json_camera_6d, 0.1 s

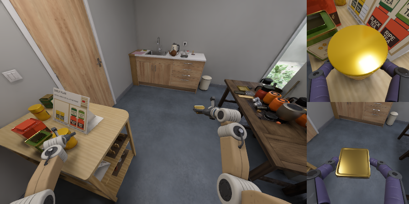R 326 50 686, -1 -5 100, 100 0 1, 65, tips 0 -50 146, 0 32 147. L -603 247 696, -53 16 83, 73 -42 54, 74, tips 0 46 146, 0 -45 146. Base. Head 0 38. Camera 1565, 0 -79 -62
{"right": {"position": [0.326, 0.050, 0.686], "rotation": [-0.001, -0.999, -0.050, 1.000, -0.002, 0.010], "gripper": 0.065, "thumb": [0.000, -0.050, 0.146], "index": [0.000, 0.032, 0.147]}, "left": {"position": [-0.603, 0.247, 0.696], "rotation": [-0.442, -0.891, -0.103, 0.727, -0.423, 0.541], "gripper": 0.074, "thumb": [0.000, 0.046, 0.146], "index": [0.000, -0.045, 0.146]}, "base": [0.000, 0.000, 0.000], "head": [0.001, 0.662]}

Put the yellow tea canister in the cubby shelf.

{"right": {"position": [0.327, 0.050, 0.686], "rotation": [-0.001, -0.999, -0.050, 1.000, -0.001, 0.010], "gripper": 0.050, "thumb": [0.000, -0.017, 0.141], "index": [0.000, -0.010, 0.129]}, "left": {"position": [-0.603, 0.229, 0.682], "rotation": [-0.441, -0.892, -0.101, 0.729, -0.422, 0.539], "gripper": 0.059, "thumb": [0.000, 0.015, 0.140], "index": [0.000, -0.002, 0.135]}, "base": [0.000, 0.000, 0.000], "head": [0.001, 0.662]}
